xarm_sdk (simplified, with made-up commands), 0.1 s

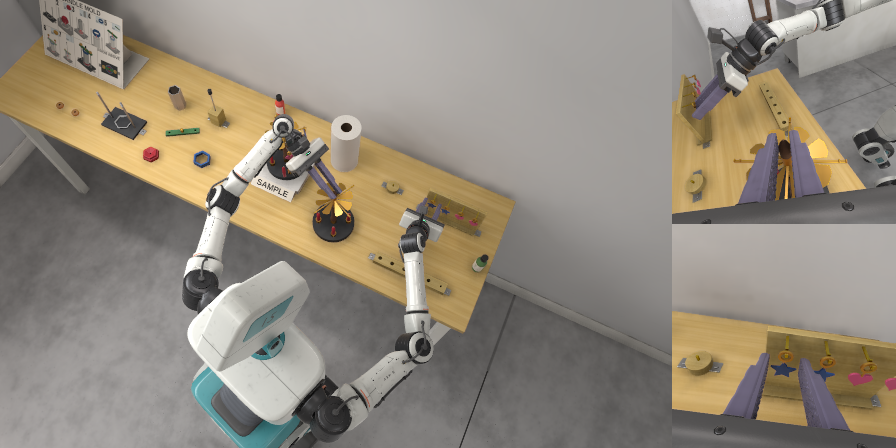R 781 -25 114, 81 23 -53, 28 -96 0, 39. L 546 203 231, 0 -82 -57, -100 1 0, 16. Base. Camera -15 -285 1642, 31 27 -91, 68 -73 2
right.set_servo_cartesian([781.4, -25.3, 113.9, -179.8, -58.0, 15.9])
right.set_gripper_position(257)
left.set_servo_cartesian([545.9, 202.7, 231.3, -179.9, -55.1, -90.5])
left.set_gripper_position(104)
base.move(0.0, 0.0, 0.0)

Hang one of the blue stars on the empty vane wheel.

right.set_servo_cartesian([784.4, -24.8, 111.1, -179.9, -58.1, 15.9])
left.set_servo_cartesian([545.5, 202.6, 231.2, -179.9, -55.1, -90.4])
left.set_gripper_position(58)
